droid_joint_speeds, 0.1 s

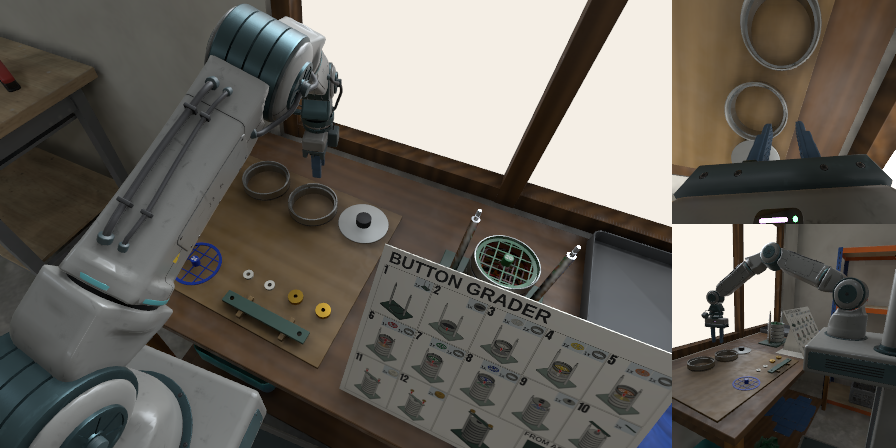R joints 10 63 19 70 -22 51 -88, 698 7 103, 0 0 -100, 98 20 0, 33. Torso joints 588. Base. Camera 59 -264 753, 59 21 -78, 35 -94 2

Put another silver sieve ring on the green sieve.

[-0.03, 0.13, 0.02, -0.19, -0.01, 0.15, -0.08, 0.70, 0.000, 0.000, 0.000, 0.00]
